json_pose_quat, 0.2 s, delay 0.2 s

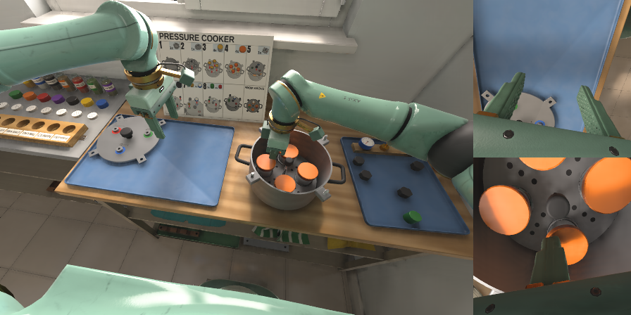R 502 -51 872, -1 1 -100, -99 12 1, 0. L 485 241 975, 1 -1 -100, -99 13 -1, 66. Base. Head 8 54. Camera 158 11 1316, 58 8 -81, 14 -99 0
{"right": {"position": [0.502, -0.051, 0.872], "rotation": [0.001, -0.664, 0.747, 0.006], "gripper": 0.000}, "left": {"position": [0.485, 0.241, 0.975], "rotation": [0.001, -0.661, 0.750, -0.005], "gripper": 0.066}, "base": [0.000, 0.000, 0.000], "head": [0.140, 0.944]}

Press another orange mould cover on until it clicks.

{"right": {"position": [0.489, -0.035, 0.859], "rotation": [0.001, -0.664, 0.748, 0.006]}, "left": {"position": [0.485, 0.240, 0.975]}}
